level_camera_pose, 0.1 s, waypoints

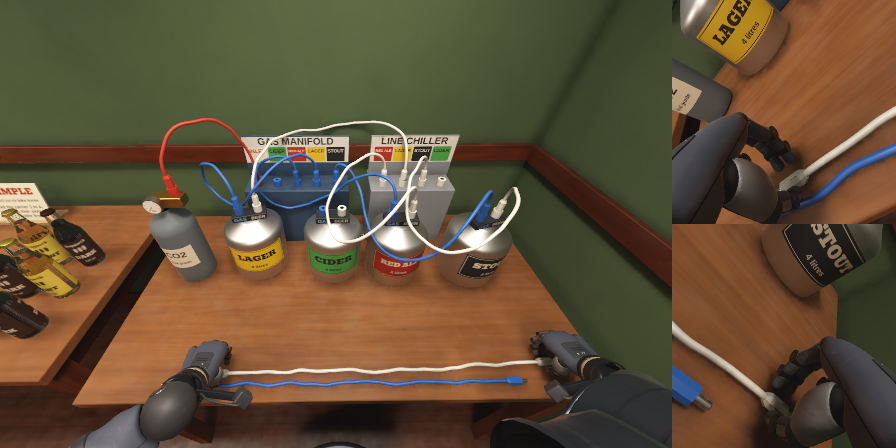R 509 658 229, 23 97 8, -4 -7 100, 24, tips 15 27 124, 24 66 125, 6 66 125, -10 40 66, -22 39 59. L -273 657 205, -16 99 4, 3 5 -100, 23, tips 15 -28 124, 24 -66 126, 6 -66 125, -10 -40 66, -21 -39 60. Base. Camera 682, 0 68 74, 100 0 0
R627664307523597508496493600024t500500500i500500500m500500500r500500500l500500500 L432664301484599504503505400023t500500500i500500500m500500500r500500500l500500500 B500500500

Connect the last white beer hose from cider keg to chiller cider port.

R627667307523597508496493600024i500501500m500501499 L432667300484599505503505400023
